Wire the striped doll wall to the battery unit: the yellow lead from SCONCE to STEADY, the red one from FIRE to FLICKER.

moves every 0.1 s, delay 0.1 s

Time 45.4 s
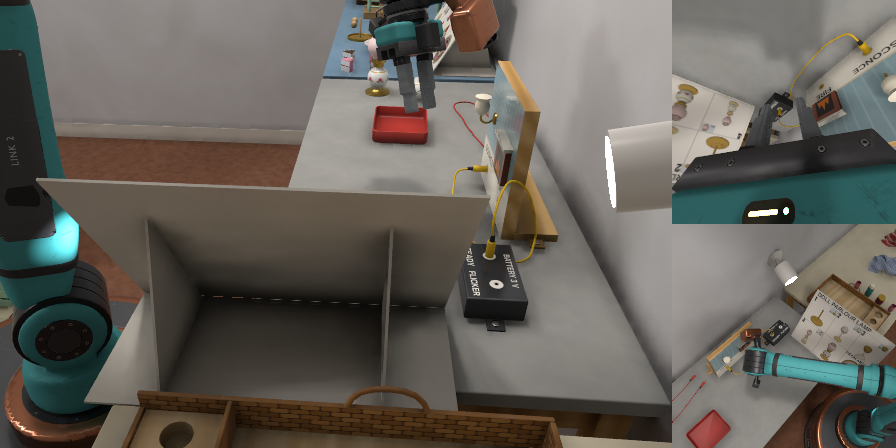C534 R536591465518590460576513563033

R539520567483516490500
R540522565482516489500
R542524562482517488500
R545526560483517487500
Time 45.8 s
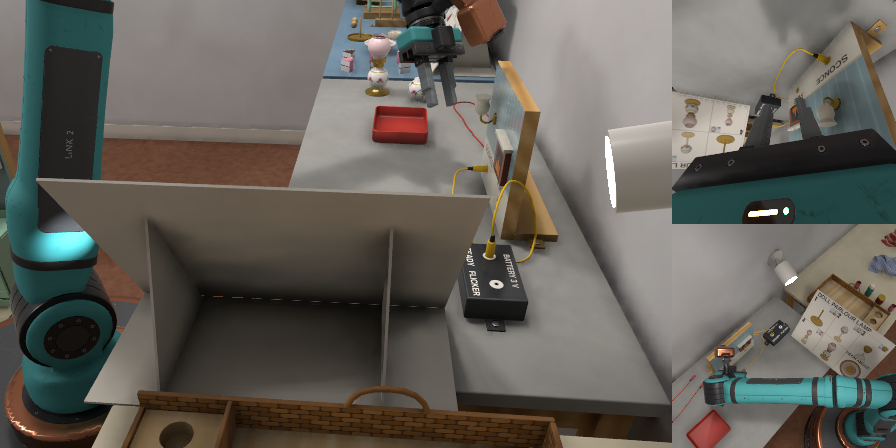C534 R550598487519577439588514545033

R548529556484518487500
R551532551486518488500
R552535543489518489500
R551536536491517491500
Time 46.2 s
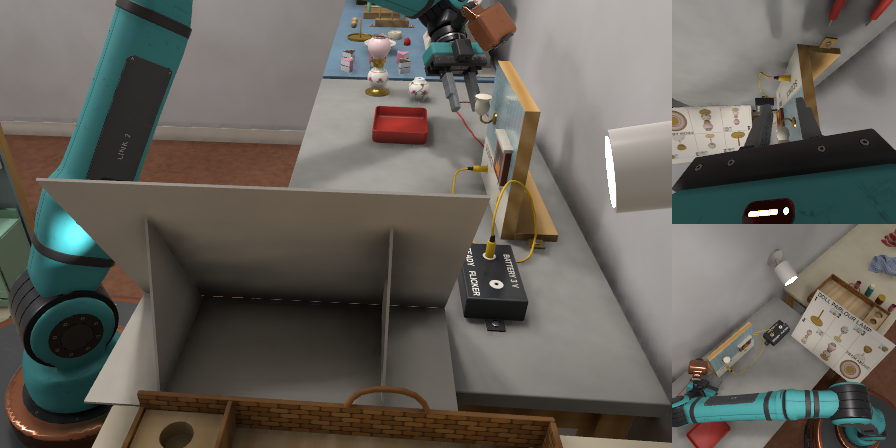C534 R566608506515564424597506524033

R543532526494514493500
R533525517496511495500
R521515509498507497500
hold
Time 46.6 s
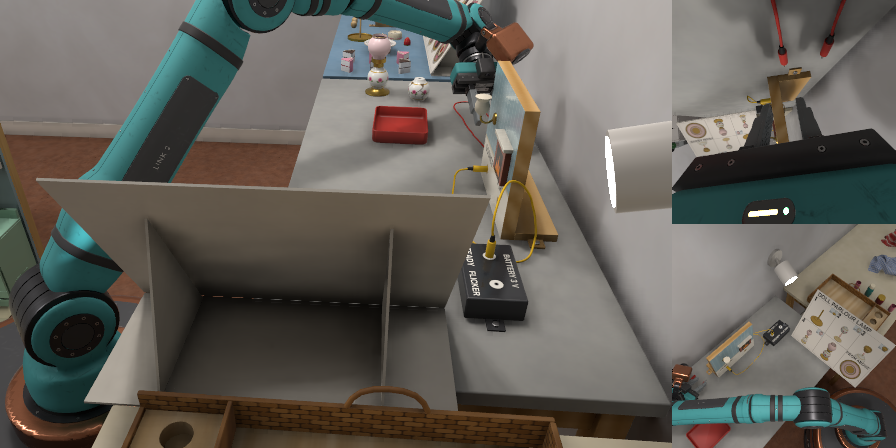C534 R579618513508558419600501510033

hold
hold
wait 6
R499498498
hold
